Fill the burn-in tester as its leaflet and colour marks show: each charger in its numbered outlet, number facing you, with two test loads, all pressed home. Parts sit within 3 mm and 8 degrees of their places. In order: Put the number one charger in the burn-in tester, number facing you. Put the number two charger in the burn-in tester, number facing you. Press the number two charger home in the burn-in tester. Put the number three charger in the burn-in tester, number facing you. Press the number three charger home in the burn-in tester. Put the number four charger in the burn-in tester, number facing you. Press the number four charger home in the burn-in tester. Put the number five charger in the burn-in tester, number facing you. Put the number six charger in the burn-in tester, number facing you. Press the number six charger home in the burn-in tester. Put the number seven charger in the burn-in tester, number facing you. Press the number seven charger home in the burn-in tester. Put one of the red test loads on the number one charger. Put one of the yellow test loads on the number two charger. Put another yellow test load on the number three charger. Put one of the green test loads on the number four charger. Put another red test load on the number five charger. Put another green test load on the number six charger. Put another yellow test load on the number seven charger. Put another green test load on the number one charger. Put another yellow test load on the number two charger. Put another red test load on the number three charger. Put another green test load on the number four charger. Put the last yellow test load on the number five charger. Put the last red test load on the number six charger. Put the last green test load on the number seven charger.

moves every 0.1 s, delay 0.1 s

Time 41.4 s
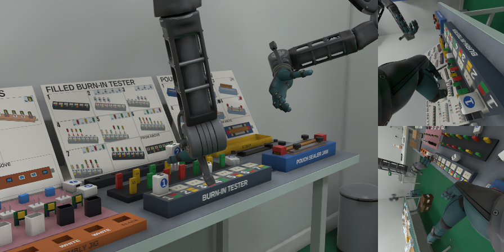C511 R577536579543498410434568468096t515488623i521606624m504606625r487607622e656487621 L495573518434542562433504426014t515472624i515432625m506455563r490458556e495463462

L504521501498506507500
L502521500
L500514500499500500500
hold
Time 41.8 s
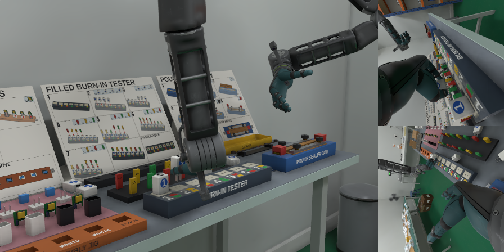C511 R577536579543498410434568468096t515488623i521606624m504606625r487607622e656487621 L496580518434540564430500428014t515472624i515432625m506455563r490458556e498470464

hold
L499499500500500500500
L499500500
L499502500501500500500
L500505499
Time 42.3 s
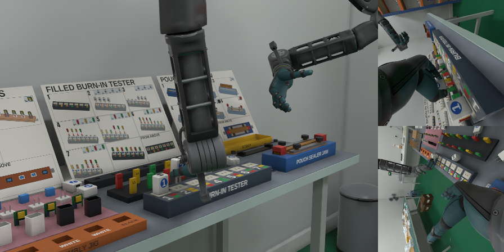C511 R577536579543498410434568468096t515488623i521606624m504606625r487607622e656487621 L495580518434540564430500428014t515472624i515432625m506455563r490458556e499470464

L500506499502500499500
L500506499
L500504500
L500504500
